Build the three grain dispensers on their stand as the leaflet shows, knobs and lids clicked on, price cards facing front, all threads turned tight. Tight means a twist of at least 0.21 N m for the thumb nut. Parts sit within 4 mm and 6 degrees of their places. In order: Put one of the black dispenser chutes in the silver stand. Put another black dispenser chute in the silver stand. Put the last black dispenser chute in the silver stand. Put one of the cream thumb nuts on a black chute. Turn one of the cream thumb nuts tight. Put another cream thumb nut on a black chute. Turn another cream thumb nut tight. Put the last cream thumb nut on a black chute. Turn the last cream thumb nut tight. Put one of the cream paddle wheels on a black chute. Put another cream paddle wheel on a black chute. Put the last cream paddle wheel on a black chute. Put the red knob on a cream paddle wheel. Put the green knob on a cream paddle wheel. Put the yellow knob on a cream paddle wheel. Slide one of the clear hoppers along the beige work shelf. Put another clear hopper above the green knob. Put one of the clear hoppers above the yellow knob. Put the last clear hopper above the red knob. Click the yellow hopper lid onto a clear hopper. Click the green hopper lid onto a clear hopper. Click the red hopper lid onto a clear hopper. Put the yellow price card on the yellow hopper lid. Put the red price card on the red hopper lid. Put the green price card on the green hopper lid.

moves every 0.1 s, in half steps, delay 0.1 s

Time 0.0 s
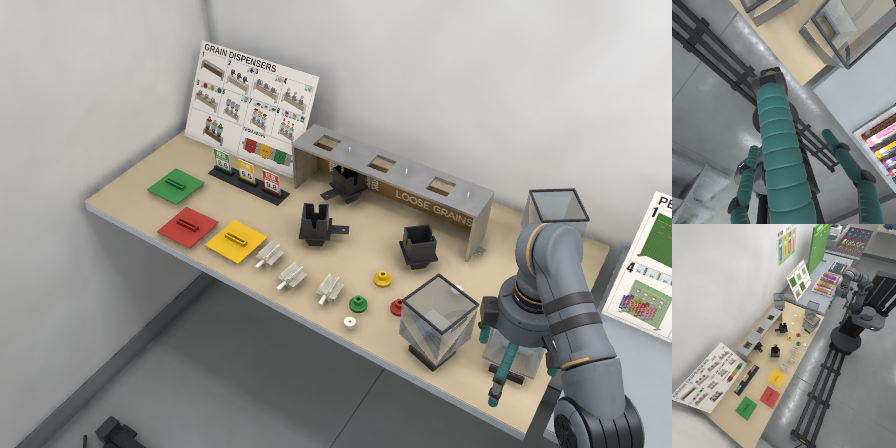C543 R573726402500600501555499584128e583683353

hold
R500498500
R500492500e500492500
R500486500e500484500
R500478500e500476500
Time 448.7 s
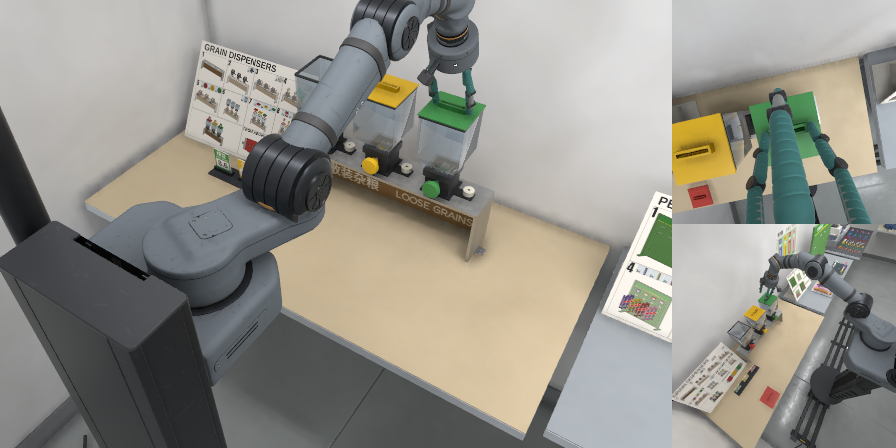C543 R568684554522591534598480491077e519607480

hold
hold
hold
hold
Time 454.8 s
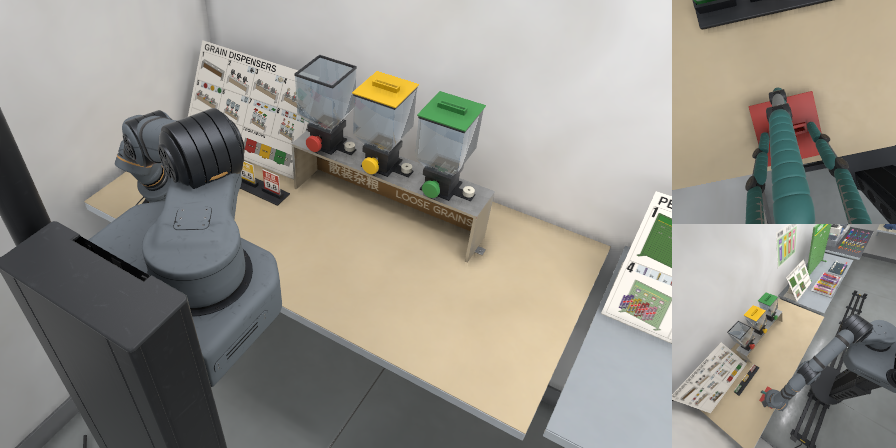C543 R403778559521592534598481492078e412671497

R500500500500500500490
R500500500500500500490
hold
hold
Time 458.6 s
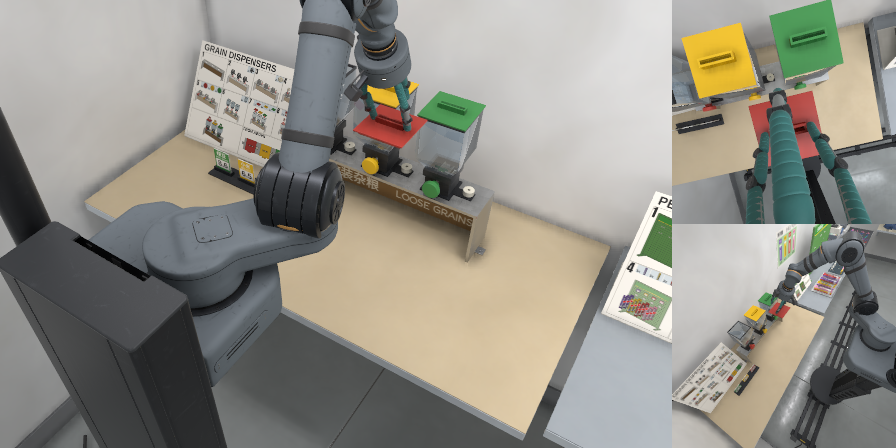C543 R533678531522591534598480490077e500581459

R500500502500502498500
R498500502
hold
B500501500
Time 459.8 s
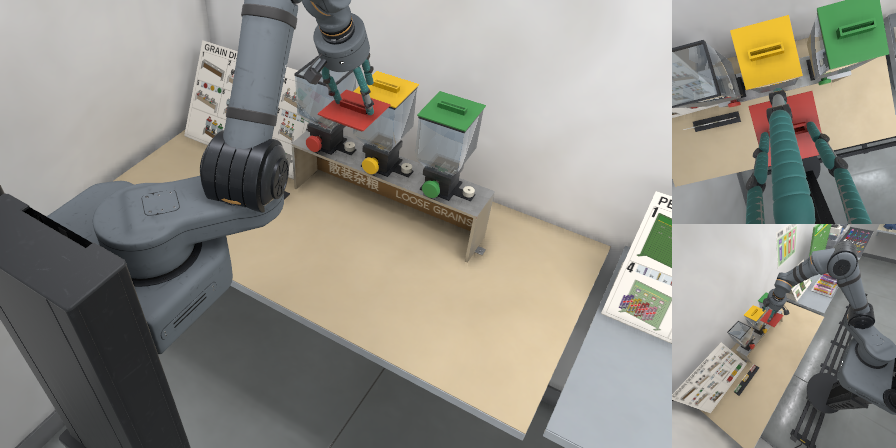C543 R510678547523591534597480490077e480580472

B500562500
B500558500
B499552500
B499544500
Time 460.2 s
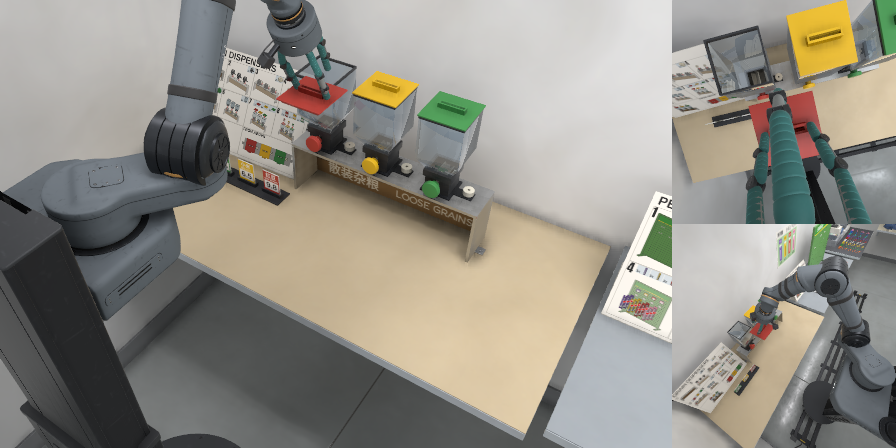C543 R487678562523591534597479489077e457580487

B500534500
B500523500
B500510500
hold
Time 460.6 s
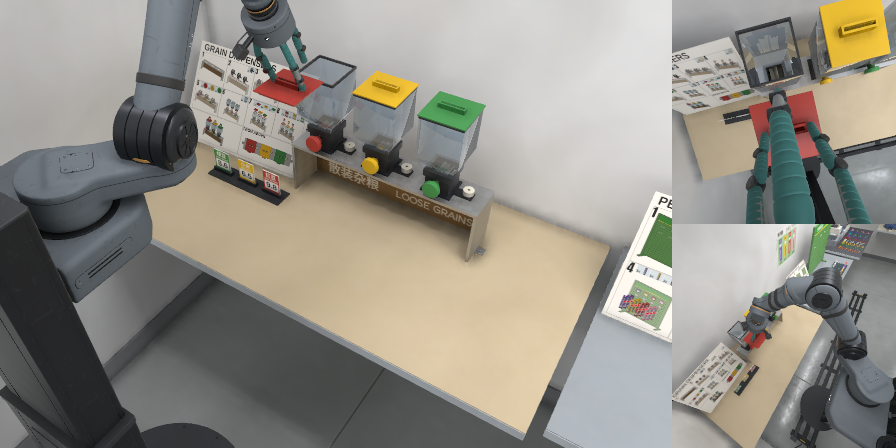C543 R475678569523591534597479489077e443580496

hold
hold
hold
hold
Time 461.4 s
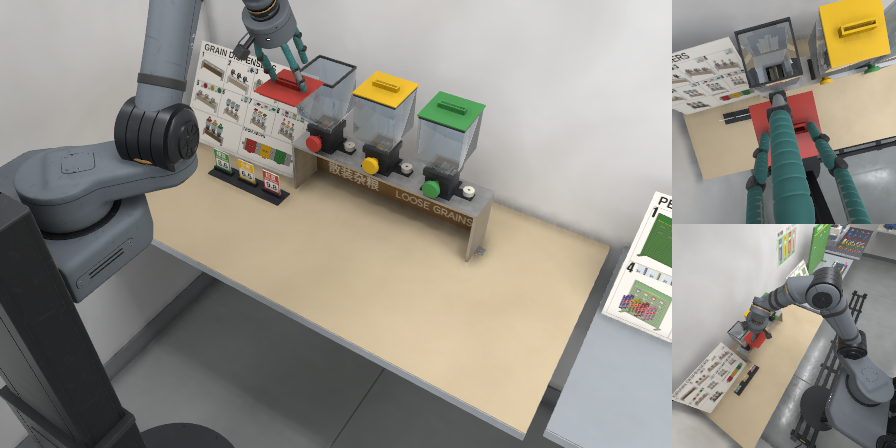C543 R477678569523591534597480489077e443580496

R540502569
R546502574
R546502574502498498500
R544500569
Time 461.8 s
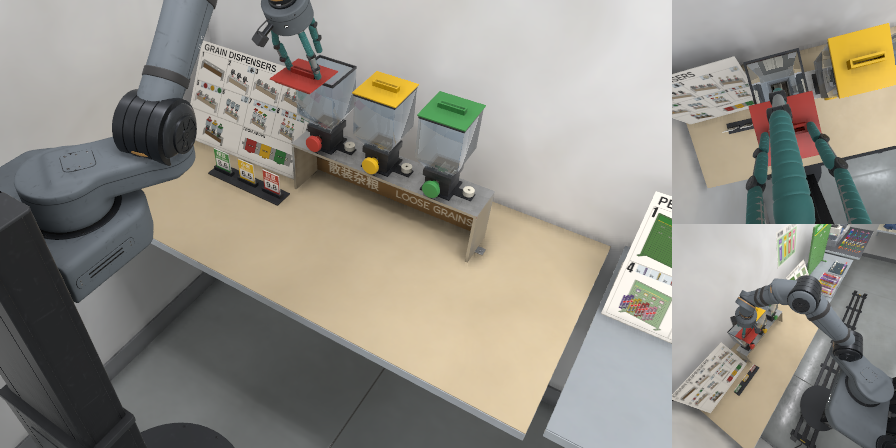C543 R486678584522592533598480490077e447588507

R543498567
R539500562
R529502549502500498500
R521502534
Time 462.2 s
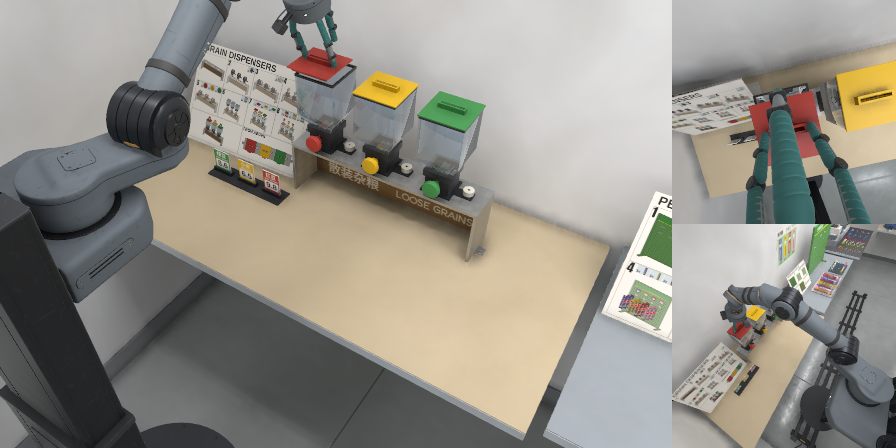C543 R495679599522592533598480491077e452603522

R512508516
R503520505
R500526500
R500528500
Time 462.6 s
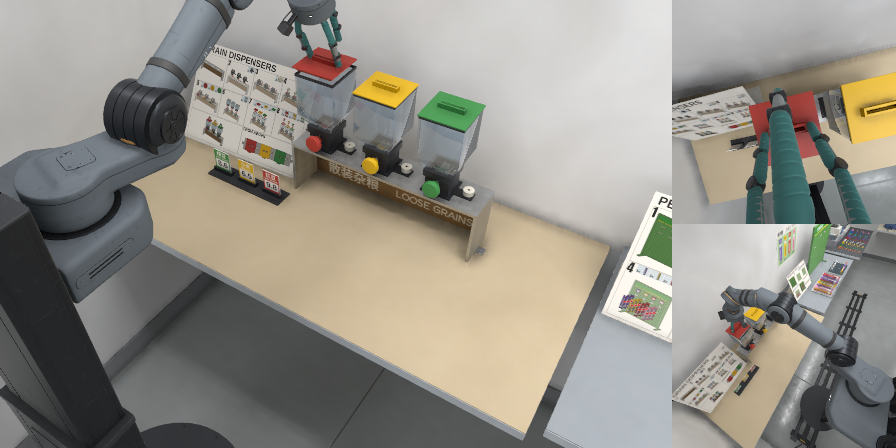C543 R497682601522591534597480490077e453606524

hold
R504516499
hold
hold
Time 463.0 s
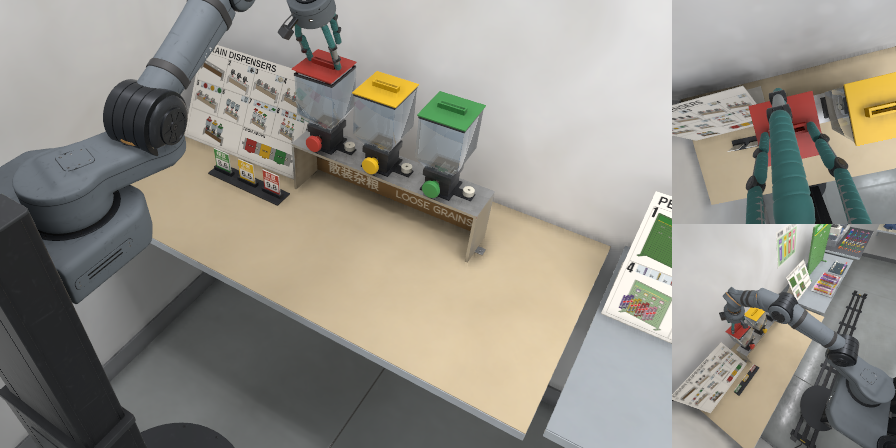C543 R496683601521591535598481490077e453607524

hold
R502496500
R499478494
R482472473
R464478444
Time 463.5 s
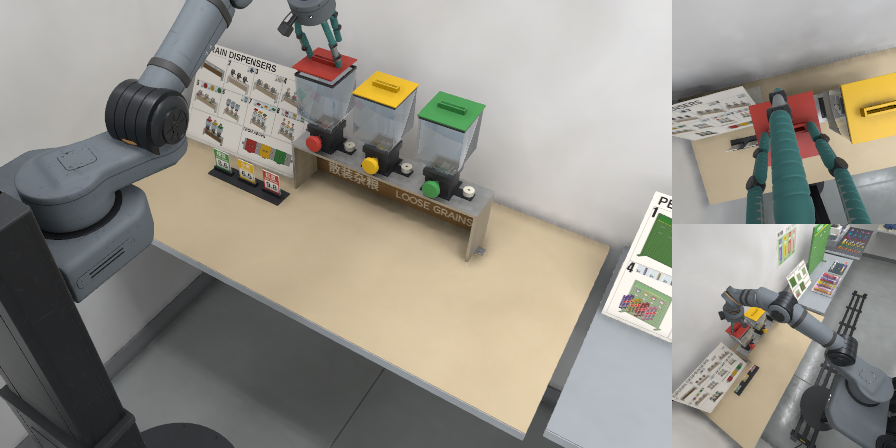C543 R496680600522591534597480491077e453605523

R457486425
R455492421
R453500424
R452502426496502501500
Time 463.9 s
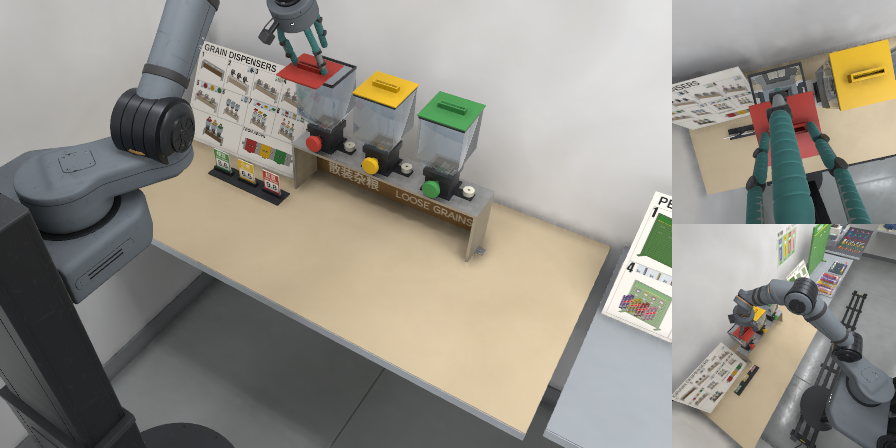C543 R487677585523591536597479490077e448590510

R453500422e481462440
R454498426
R473500453
R492502485
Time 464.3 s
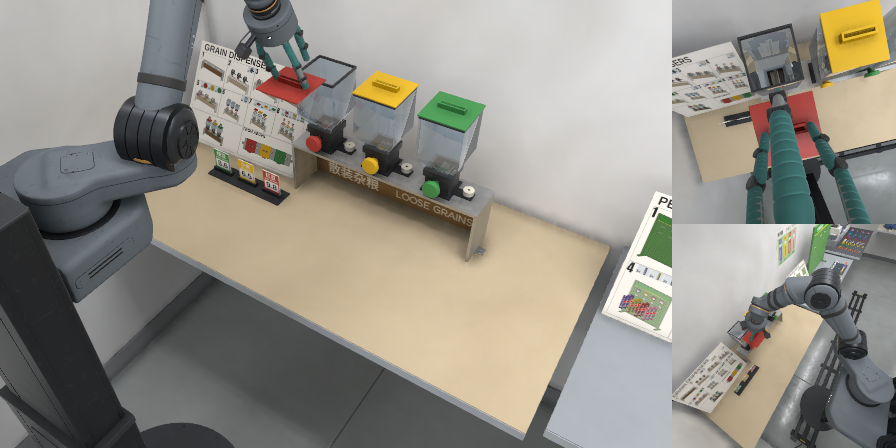C543 R476677569524591535597479490077e443581497

hold
hold
hold
hold
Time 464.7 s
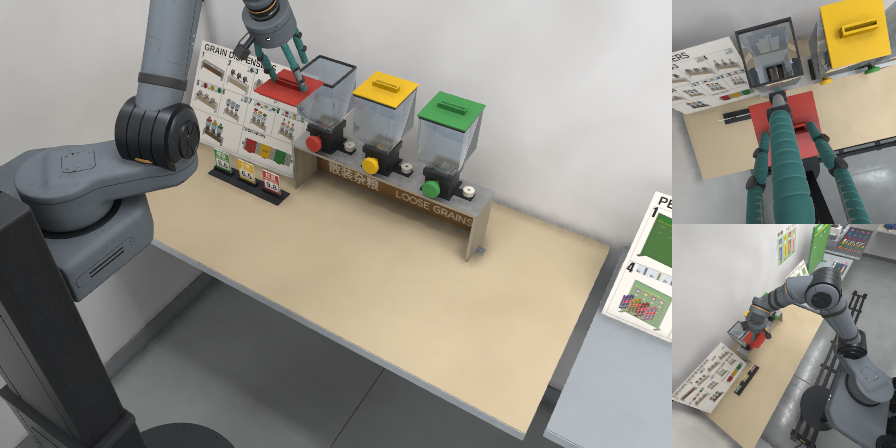C543 R476678569523591534597479490077e443580496

hold
hold
hold
hold
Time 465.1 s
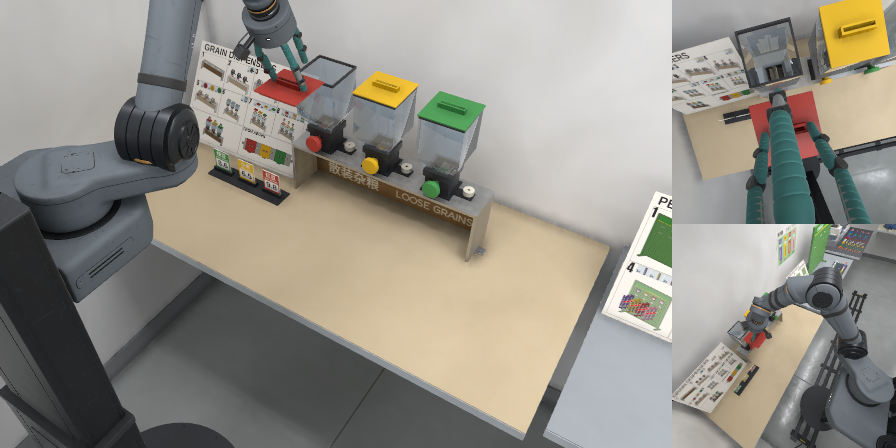C543 R476678569523591534597479490077e443580496

hold
hold
R517500525
R533502551
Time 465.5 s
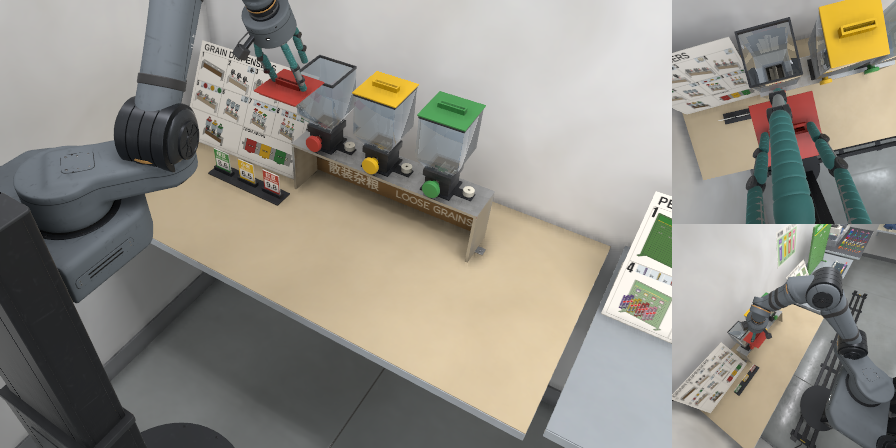C543 R477678569523591534597479490077e443580496

R541504567
R544502573
R544498571
R544498569504500499500
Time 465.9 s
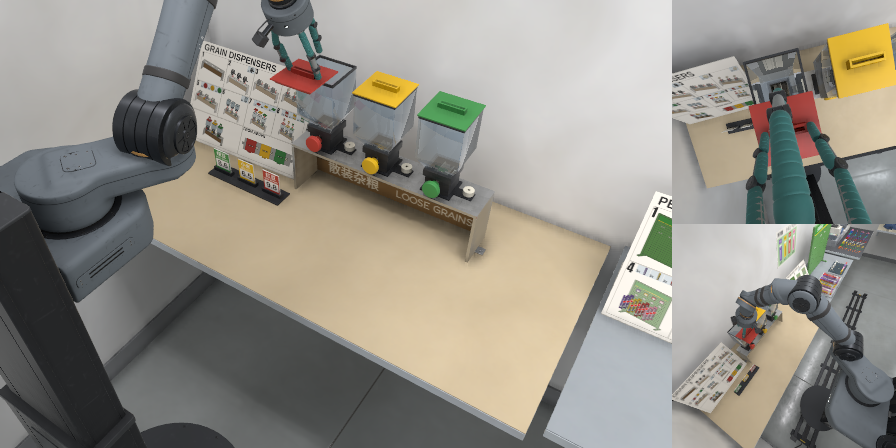C543 R486678584522592533598480490077e447588507

R543500567
R540500560
R531500547
R521502534
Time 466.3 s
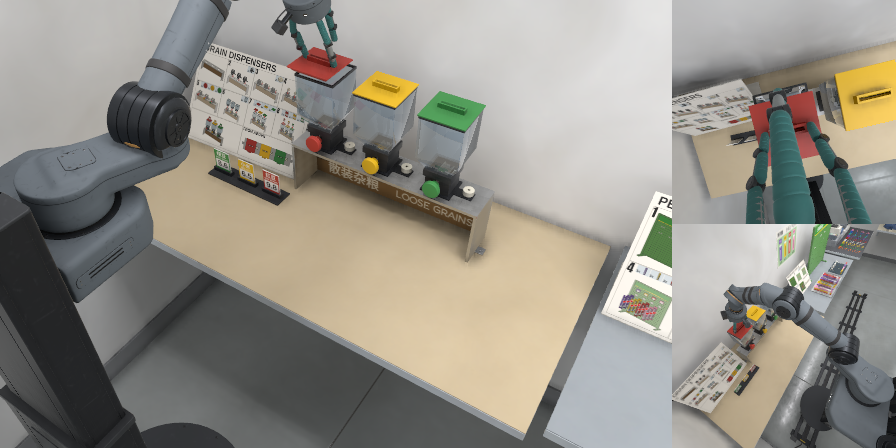C543 R495678597522592534598480490077e452600519

R510510516
R503520505
R502526500
R502526500500498500500
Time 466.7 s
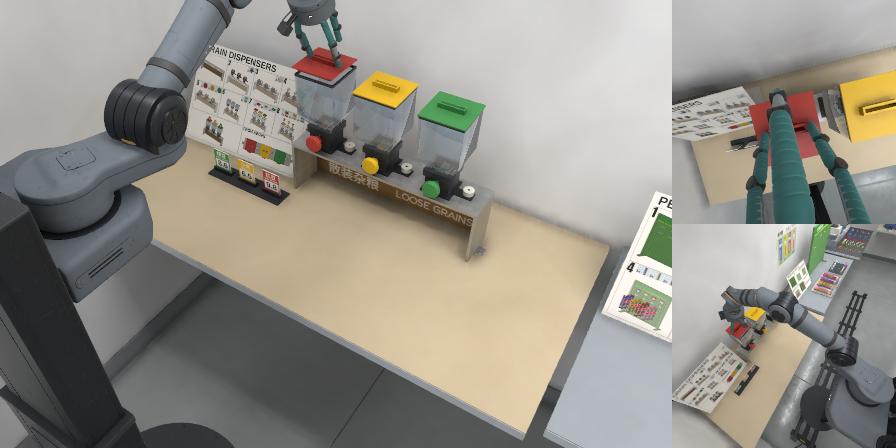C543 R497681600523591534597480490077e453605523

R500518500
hold
hold
hold
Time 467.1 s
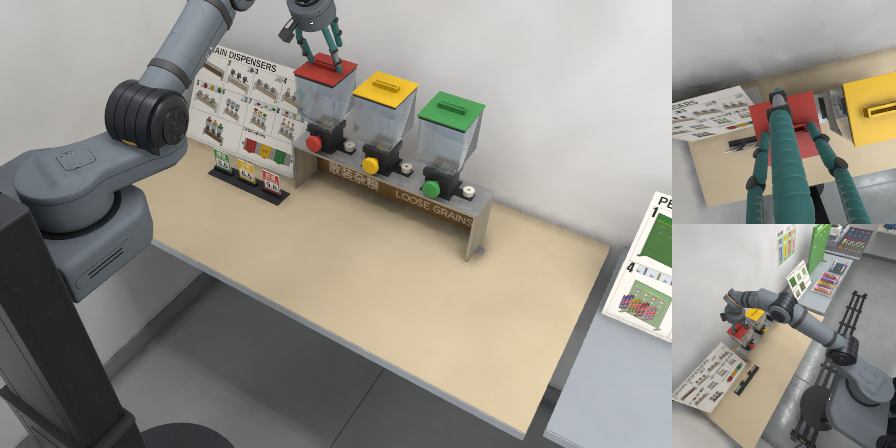C543 R497684600523591535597479490077e453606523

hold
R500508502
R501516504
R501522504
R503528505
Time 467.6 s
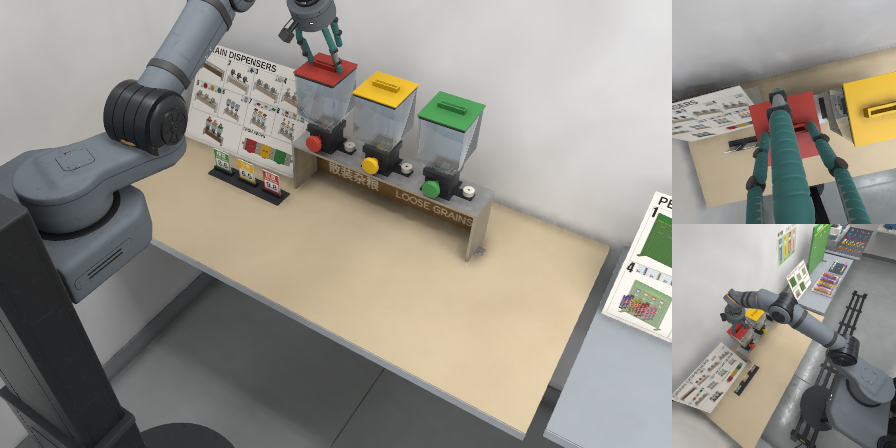C543 R497684600523591535597479490077e453607524

R503530507
hold
R503528507
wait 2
R501518504
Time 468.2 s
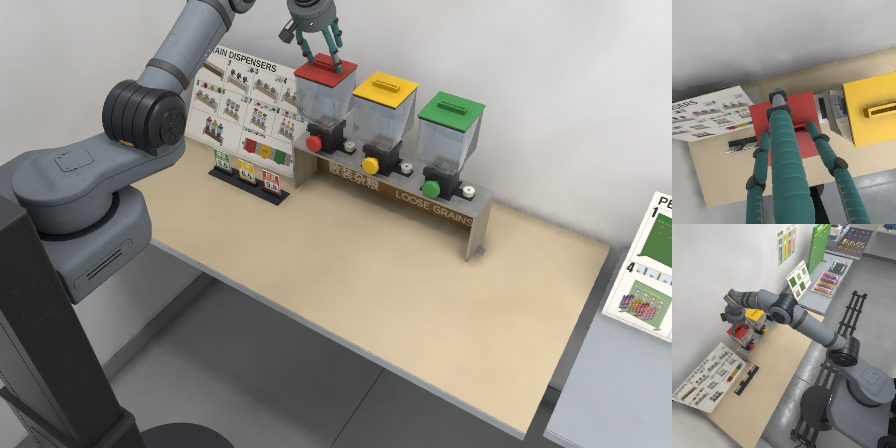C543 R497685600523591535597479490077e454608524

R502510502
R500500502
R498492500
hold
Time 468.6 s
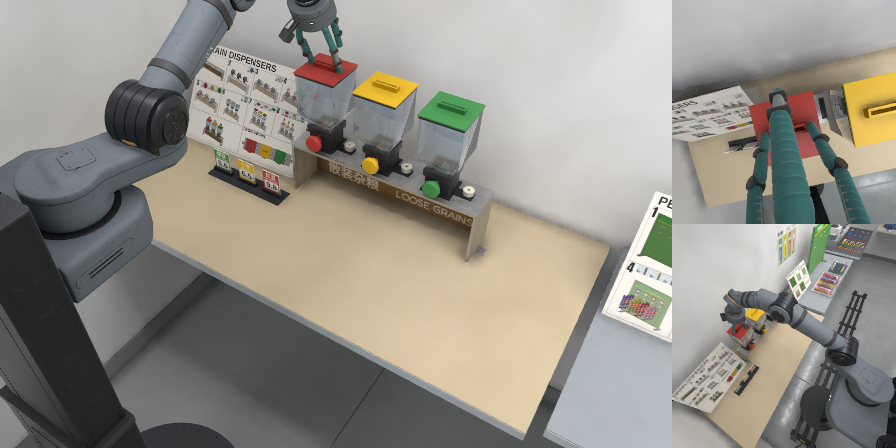C543 R497684600522591534597480490077e453606523

R500492498
hold
R500496500
hold
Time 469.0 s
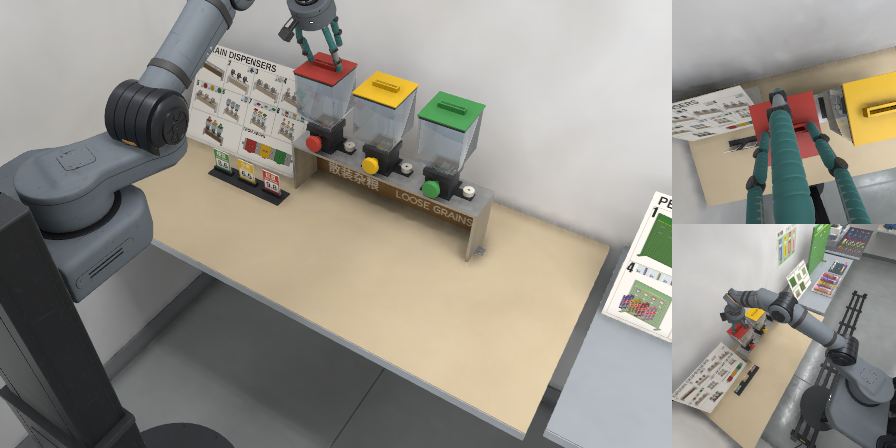C543 R497684600522591534597480490077e453606523

hold
hold
R500502498
R500504498
R498504500
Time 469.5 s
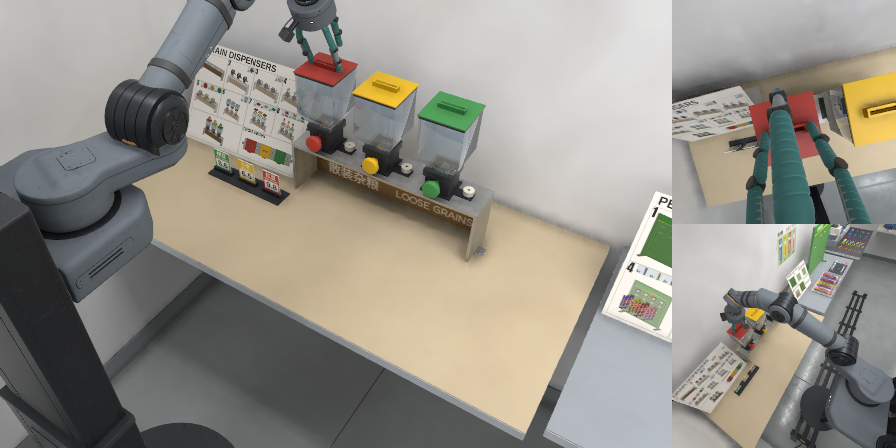C543 R497684600523591534597480490077e453606523

R498500500
hold
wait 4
R498498498
hold
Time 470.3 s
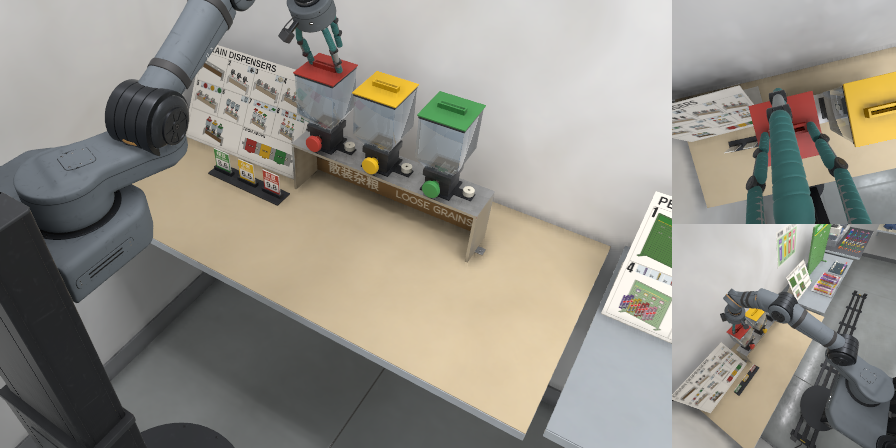C543 R497685600523591535597479490077e453606523

hold
hold
R500500500500500500513
hold
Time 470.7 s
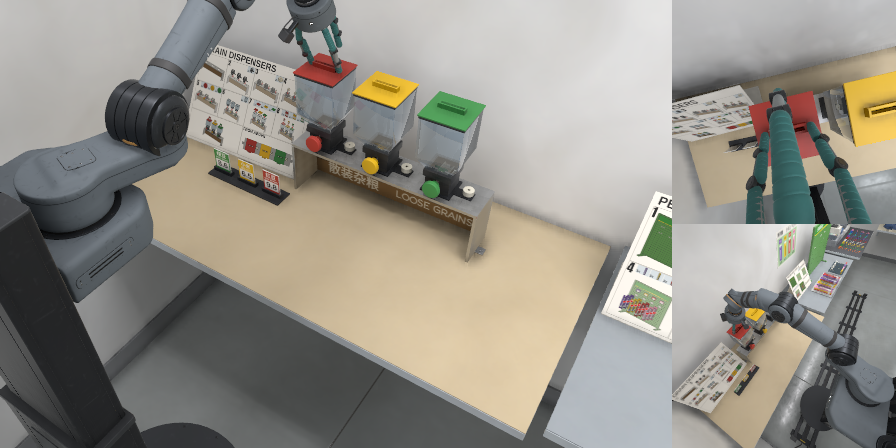C543 R497685600523591535597480490077e453606523

R500500498
hold
hold
hold
hold
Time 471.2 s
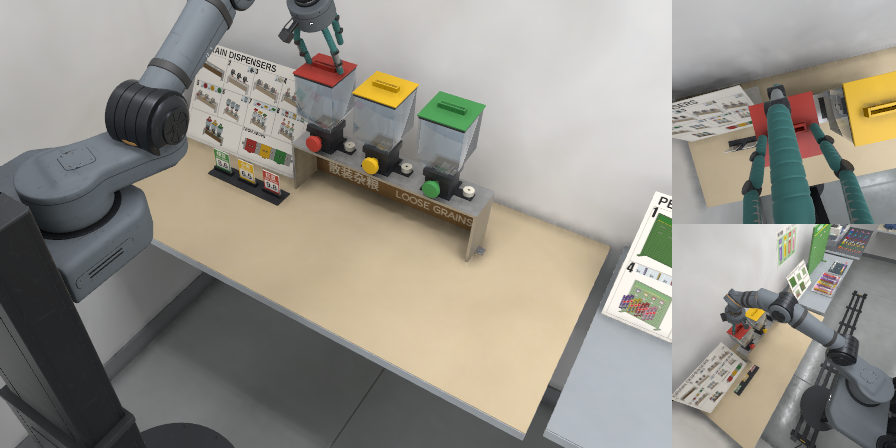C543 R497684600523591535597479490090e453606523

hold
R498476498
R495456491500502500490
R480460471500508502500
R465480448499512506500
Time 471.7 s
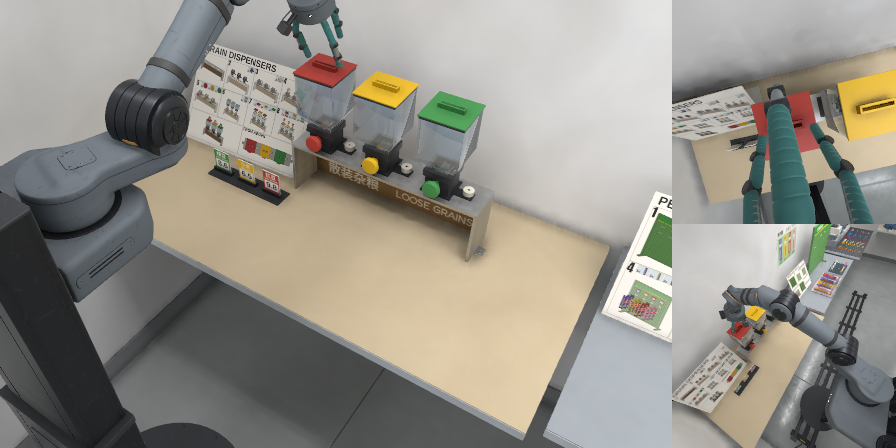C543 R496679598523591534597480489088e452603522

R455492424499518508500
R445500411499524510500
R438512416499524510500e474452442
R436526430499522510500
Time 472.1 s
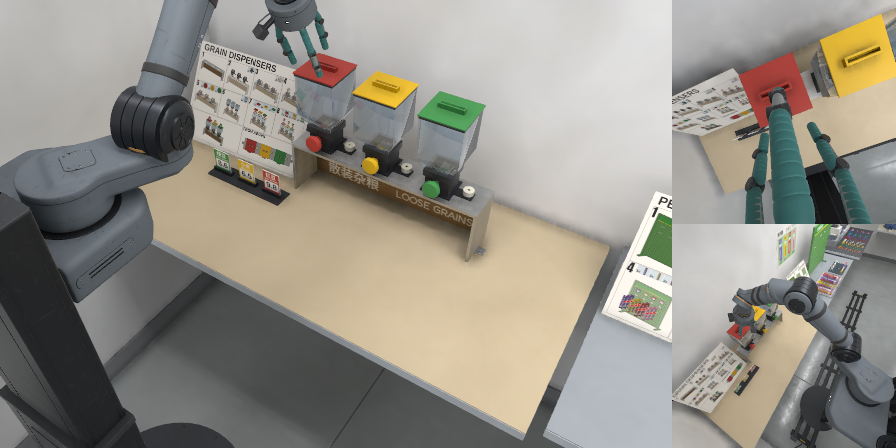C543 R485677582523592532596485475080e448589510

R436548452499522510500
R439566477499524510500
R439584501499526510500
R440594519501526510500
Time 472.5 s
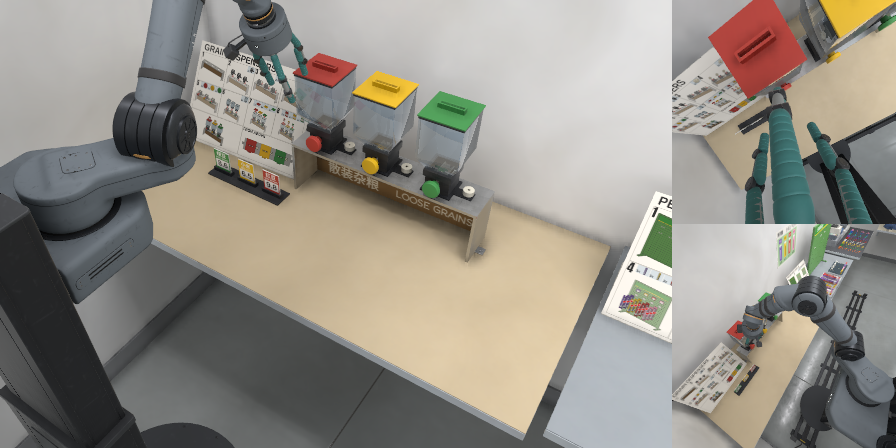C543 R471689574522593528590492458080e442586505

R443598528502526510500
R449598533502526510500
R448596535505526509500
R448598535505526509500
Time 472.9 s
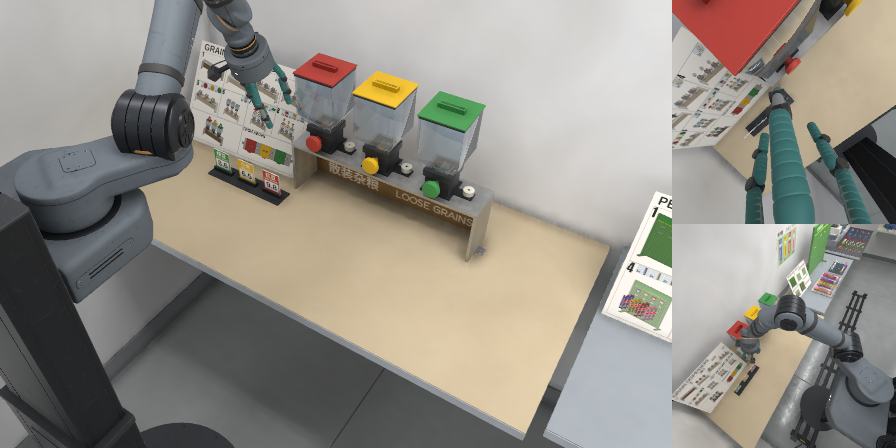C543 R458713581519595525579500438080e436601522

R448596535507526509500e476582541
R450596535507526507500
R450596535507526507500
R450596537509526507500
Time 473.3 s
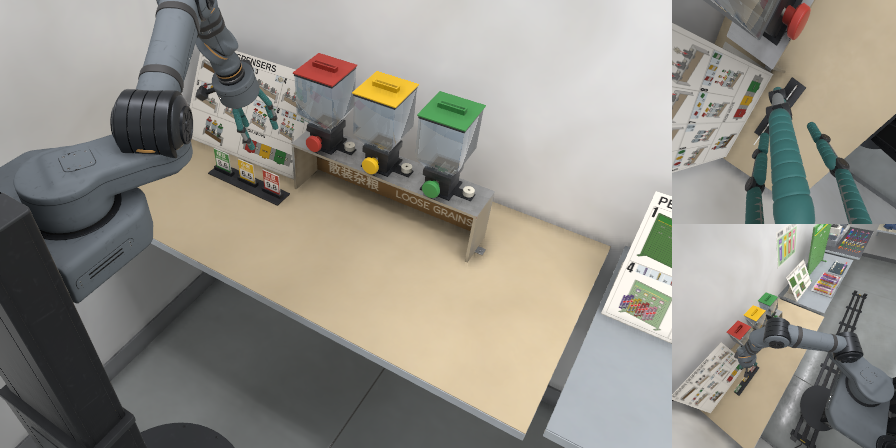C543 R448732587519595524567506426080e432615530

R450596537509526507500
R452590535509526507500
R461576531509522505500
R470558524508516503500
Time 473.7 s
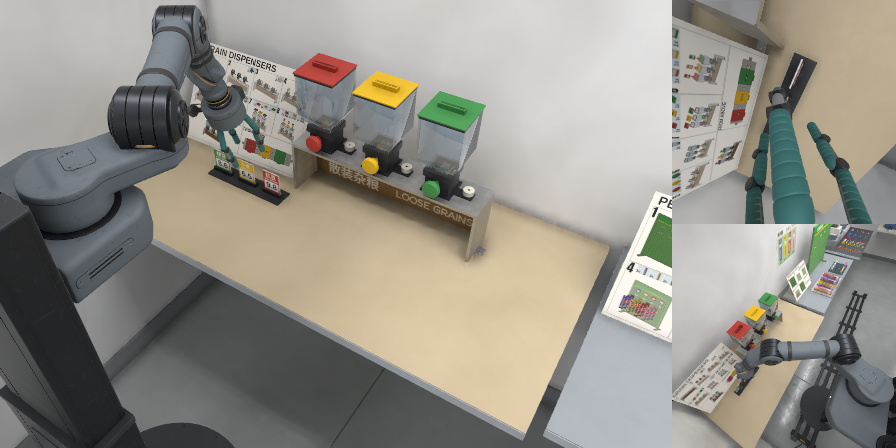C543 R437753595518595525550513414080e424636537

R484532514
R497510506504502501500
hold
hold
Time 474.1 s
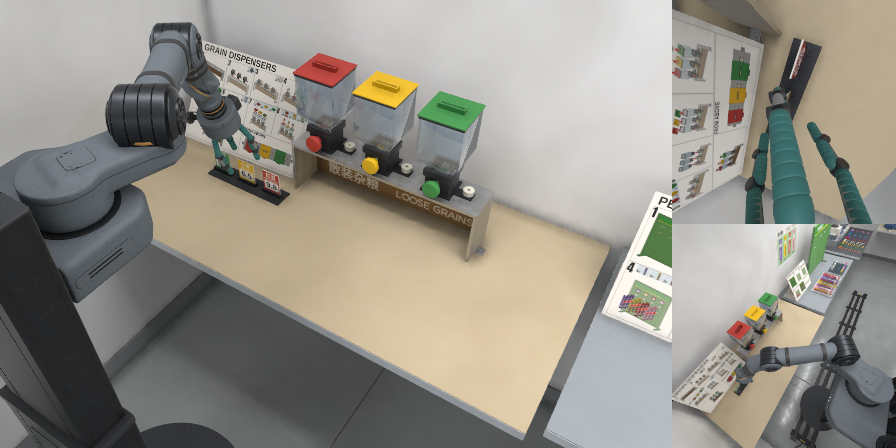C543 R434759597519595527545516412080e421645538

hold
R498500502
hold
hold
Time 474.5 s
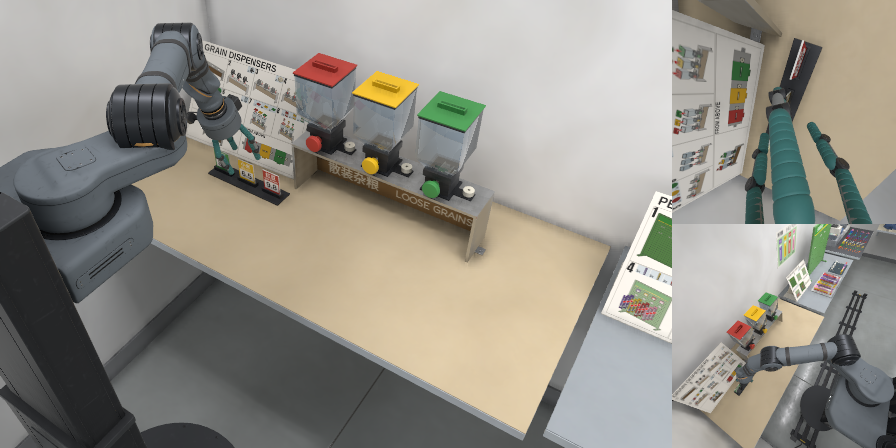C543 R434759597518594527545516412080e421645538

R498522502
R495544503
R496550501
R498544502502500500500
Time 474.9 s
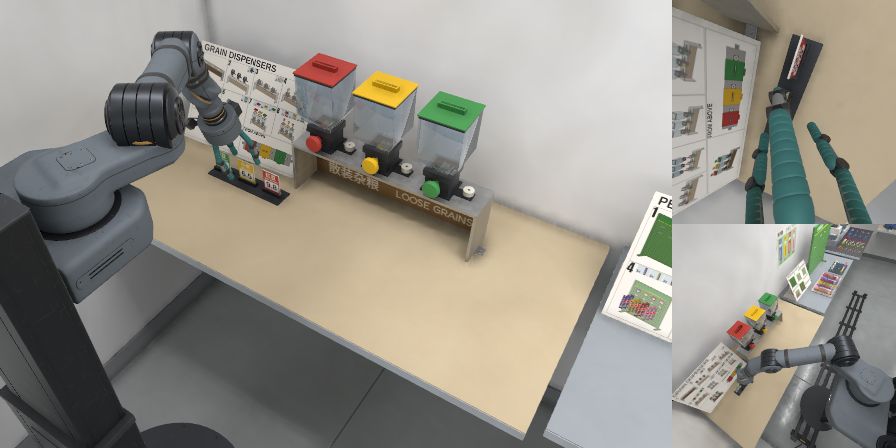C543 R433765598518595527545516412080e420650539

R500540500
R502536500
R500522500
R500508500
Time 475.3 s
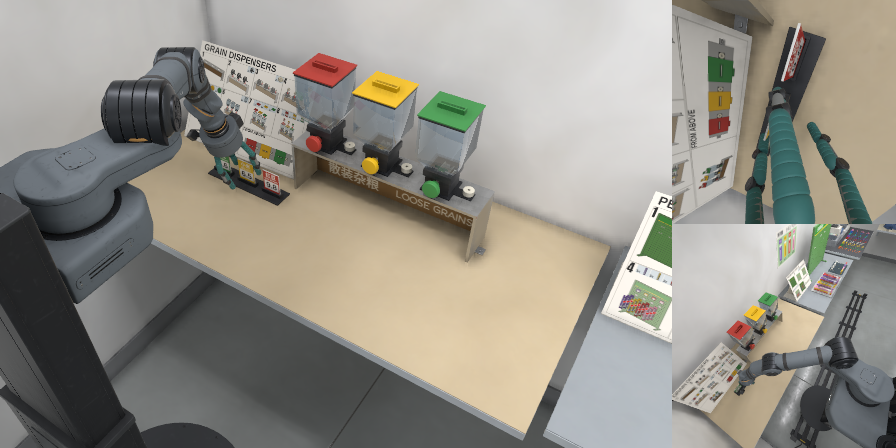C543 R433773597518594527545517412080e420659539

hold
R502500500500500500485
R500500500
hold
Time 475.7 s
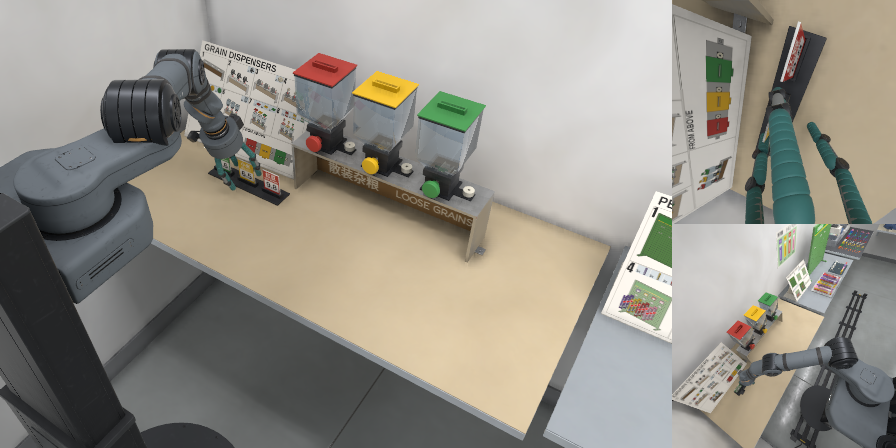C543 R433774598518594528545517412077e420660538

hold
hold
hold
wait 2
R502462500
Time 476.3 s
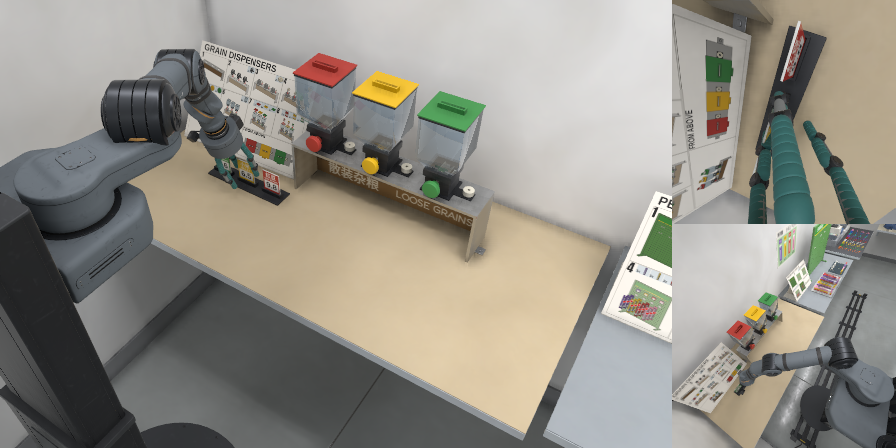C543 R433774598518594528545517412066e420660538

R507424497
R518406487
R530406472498500500500
R544408464496500497500
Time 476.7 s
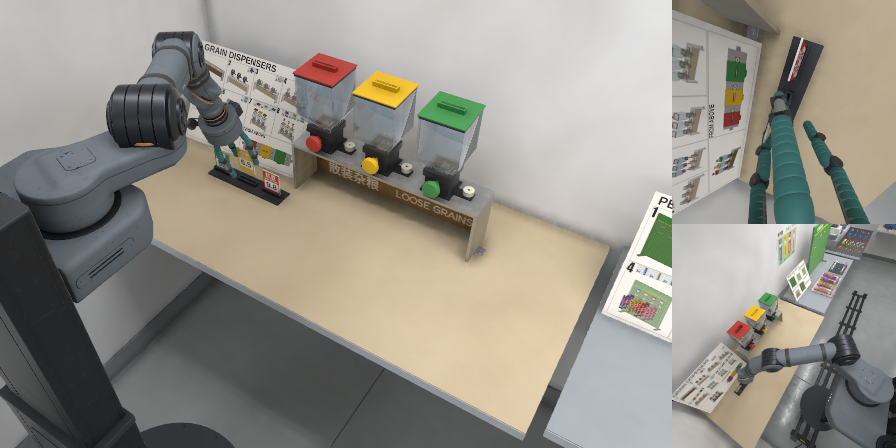C543 R435761597518594528545517413066e422647537

R551416459
R557424454496500497500
R560426450
R562428449496500499500
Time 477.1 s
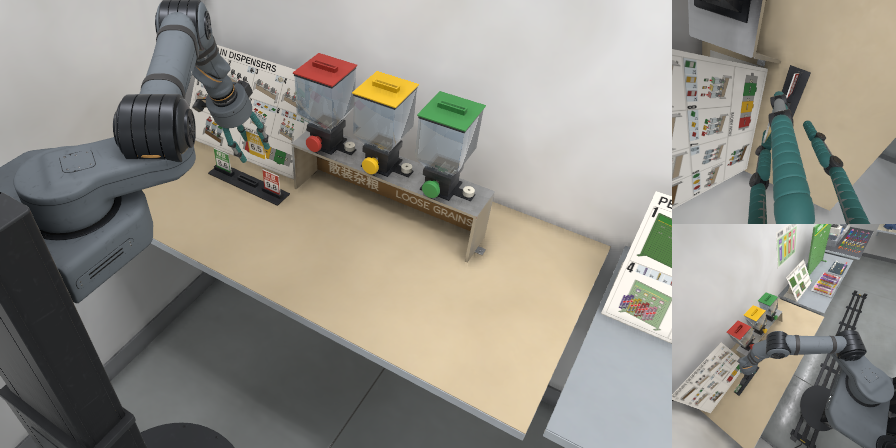C543 R445742588520594527546516413066e429628529

R564428449496500499500
R564430449496500497500
R562430449496500497500
R562428449496502497500
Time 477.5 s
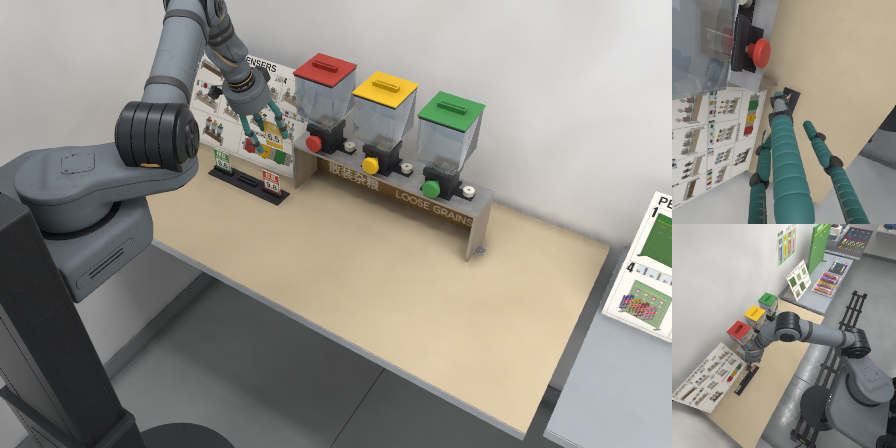C543 R459726577521594526547514413066e438612519

R564428449496502497500
R564430449496500497500
R562430449496500497500
R562430449
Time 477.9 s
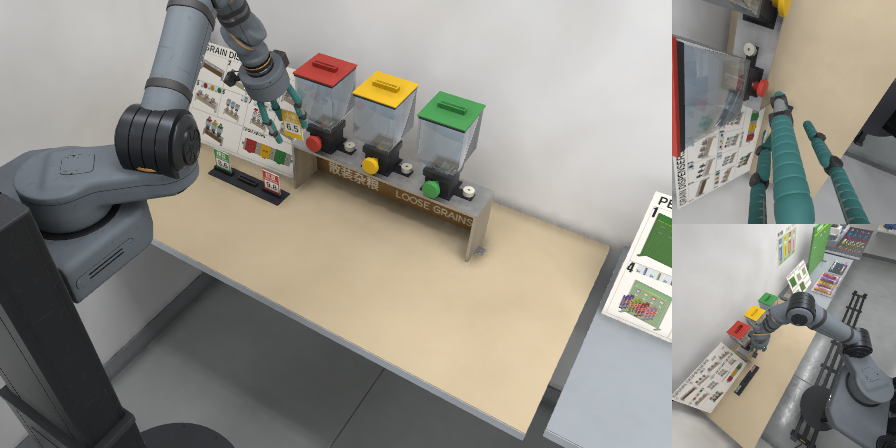C543 R473710566523594525547512412066e445598508

R562430451496500497500
R562430449
R562430451
R566428453498502498500
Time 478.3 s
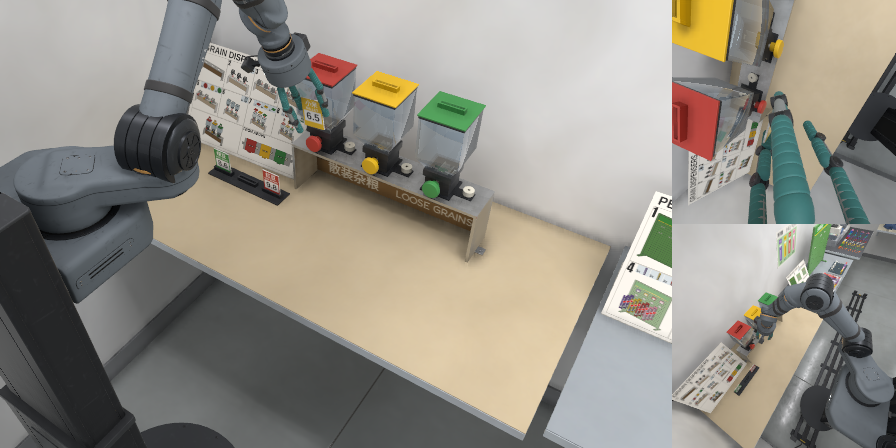C543 R486695555525594524547510412066e450587496

R569430460496502497500
R572436478496500497500
R576444503
R578460534498500498500
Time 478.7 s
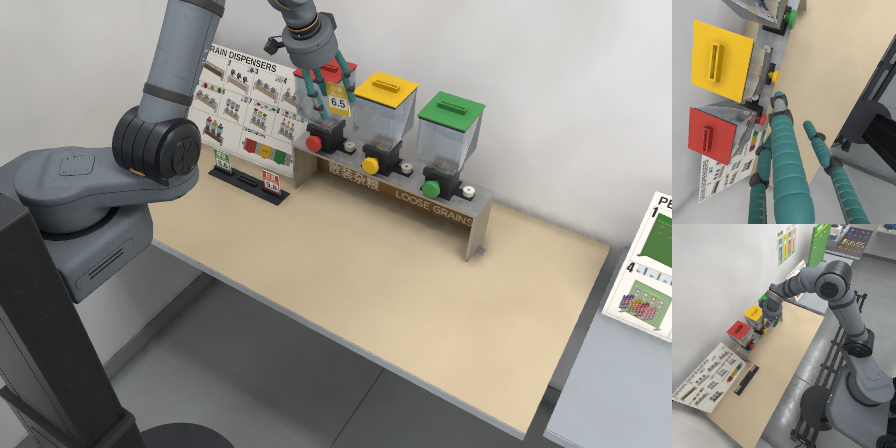C543 R503678546527594522547508412066e456582486

R576474558
R569486577499500496500
R562494586499500494500
R551498580
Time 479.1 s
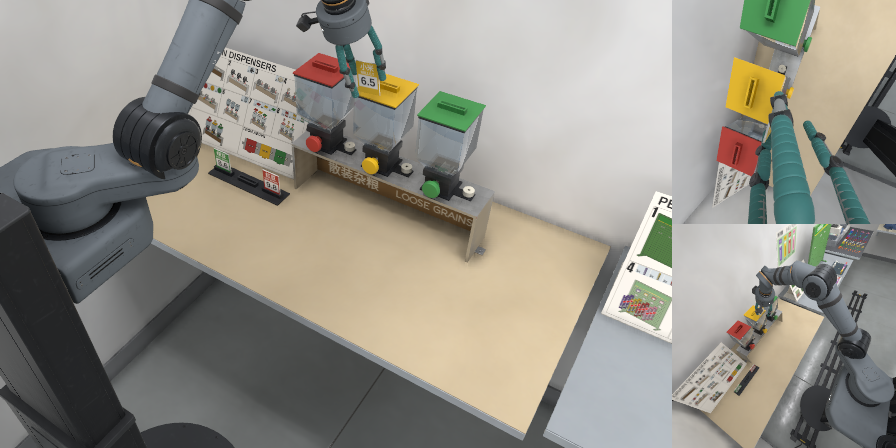C543 R518673557527594521547506412066e462590496

R543500565499500496500
R525500536
R508500513
hold
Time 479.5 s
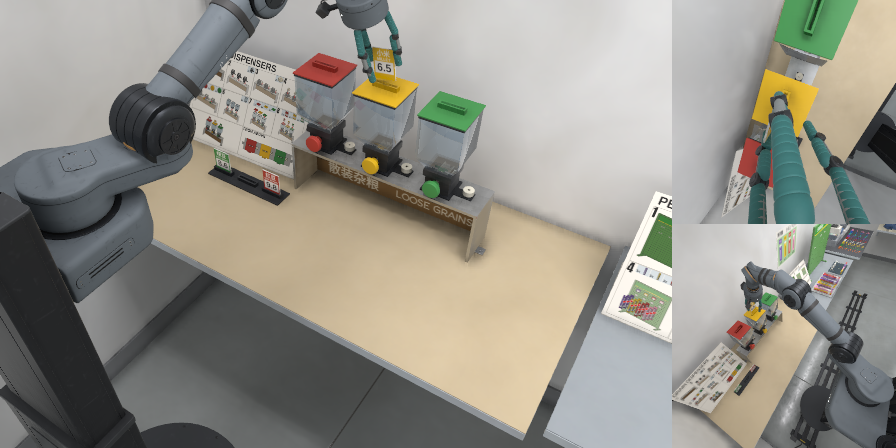C543 R526673570528594519547504412066e467604510

R502496498503502496500
hold
hold
R500502502
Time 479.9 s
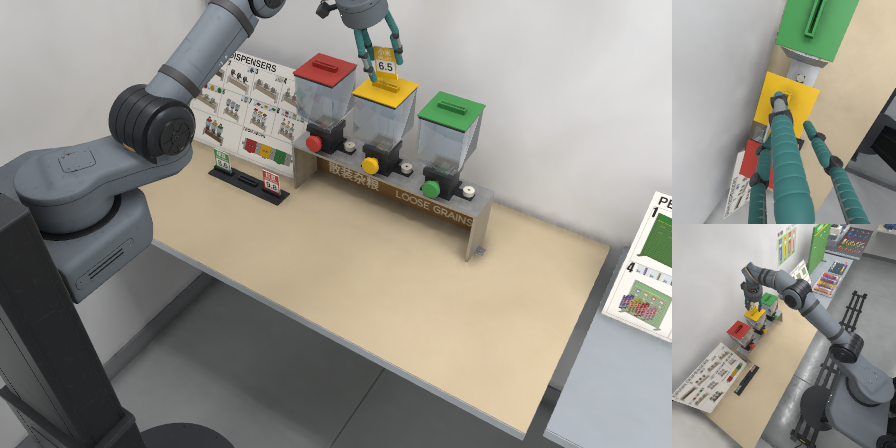C543 R526672570530593520547504412066e466603510

hold
hold
hold
hold
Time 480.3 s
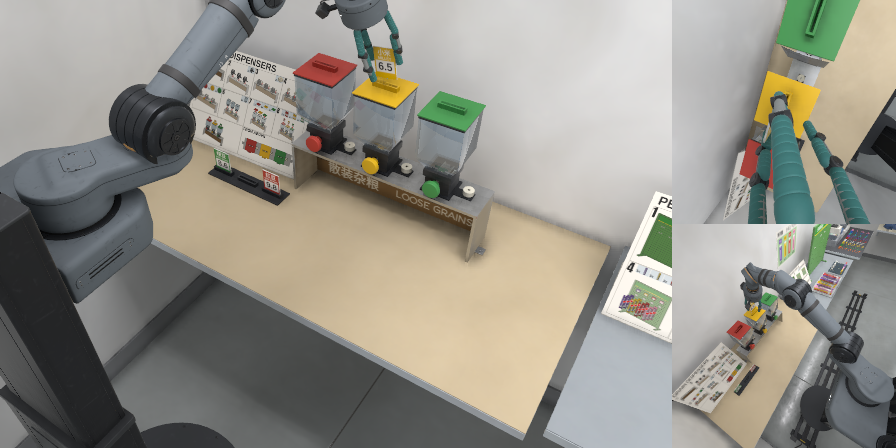C543 R526673570530593520547504412066e466603510

hold
R500502498498498502500
R501508496497498504500
R500516498498498502500
R500518500
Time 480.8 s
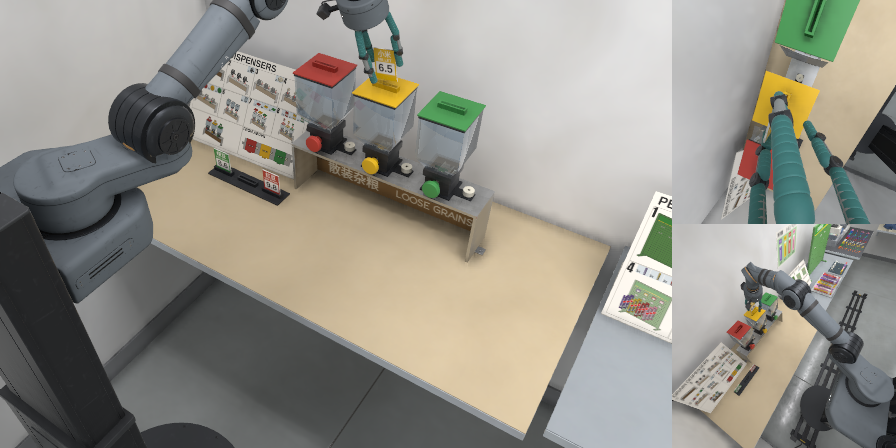C543 R527674569528594519547504412066e467604510

R500512500503500505500
R500506500506500511500
R505504497510500516500
R507506497512500516500
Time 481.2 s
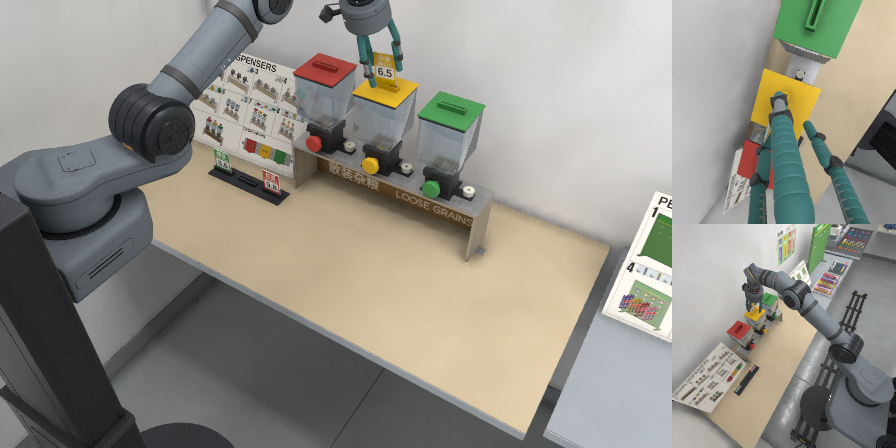C543 R526676569523595522547509412066e469606510

R505512497508500511500
R502514498
hold
hold
